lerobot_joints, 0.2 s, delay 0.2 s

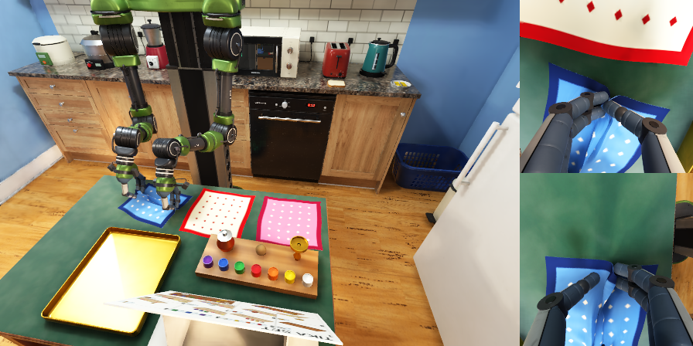R joints -23 0 116 -17 -83 -154, 473 -86 819, -5 0 -100, -99 10 5, 19, tips 0 -18 145, 12 18 146, -12 19 146. L joints -20 4 110 -13 -77 -162, 520 90 814, -1 0 -100, 100 1 -1, 0, tips 0 4 141, 12 -6 144, -12 -8 144. Torso joints 562. Base. Camera 1140 531 1534, -77 -12 -63, -16 99 0
{"right_j1.pos": -23.2, "right_j2.pos": -0.1, "right_j3.pos": 116.4, "right_j4.pos": -17.2, "right_j5.pos": -82.9, "right_j6.pos": -154.4, "right_grip.pos": 15, "right_thumb_x.pos": 0.0, "right_thumb_y.pos": -17.8, "right_thumb_z.pos": 144.9, "right_index_x.pos": 11.5, "right_index_y.pos": 18.5, "right_index_z.pos": 146.2, "right_middle_x.pos": -11.5, "right_middle_y.pos": 18.8, "right_middle_z.pos": 146.2, "left_j1.pos": -19.6, "left_j2.pos": 4.1, "left_j3.pos": 110.2, "left_j4.pos": -13.0, "left_j5.pos": -76.7, "left_j6.pos": -161.5, "left_grip.pos": 0, "left_thumb_x.pos": 0.0, "left_thumb_y.pos": 4.1, "left_thumb_z.pos": 140.7, "left_index_x.pos": 11.5, "left_index_y.pos": -6.0, "left_index_z.pos": 143.9, "left_middle_x.pos": -11.5, "left_middle_y.pos": -7.8, "left_middle_z.pos": 144.0, "t1.pos": 561.5, "forward.pos": 0.0, "left.pos": 0.0, "turn_left.pos": 0.0}

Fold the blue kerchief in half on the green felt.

{"right_j1.pos": -23.8, "right_j2.pos": -1.2, "right_j3.pos": 117.0, "right_j4.pos": -17.8, "right_j5.pos": -82.0, "right_j6.pos": -153.7, "right_grip.pos": 5, "right_thumb_x.pos": 0.0, "right_thumb_y.pos": -9.7, "right_thumb_z.pos": 143.9, "right_index_x.pos": 11.5, "right_index_y.pos": 10.6, "right_index_z.pos": 145.5, "right_middle_x.pos": -11.5, "right_middle_y.pos": 10.2, "right_middle_z.pos": 145.5, "left_j1.pos": -19.5, "left_j2.pos": 4.1, "left_j3.pos": 110.1, "left_j4.pos": -13.0, "left_j5.pos": -76.6, "left_j6.pos": -161.5, "left_grip.pos": 0, "left_thumb_x.pos": 0.0, "left_thumb_y.pos": -11.6, "left_thumb_z.pos": 131.8, "left_index_x.pos": 11.5, "left_index_y.pos": 7.0, "left_index_z.pos": 137.8, "left_middle_x.pos": -11.5, "left_middle_y.pos": 7.1, "left_middle_z.pos": 137.1, "t1.pos": 561.4, "forward.pos": 0.1, "left.pos": 0.0, "turn_left.pos": 0.0}
